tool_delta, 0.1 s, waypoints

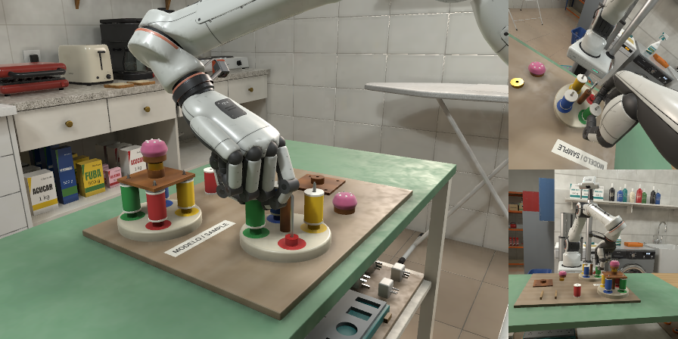R -4 266 639, 6 100 5, 81 -2 -59, 15, tips 24 41 154, 25 89 157, 9 64 89, -14 60 80, -31 60 72. Camera 339, -1 30 95, 100 2 0

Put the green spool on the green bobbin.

R506499454501501499513t499491501i499513499m500499508r500499505l500499502
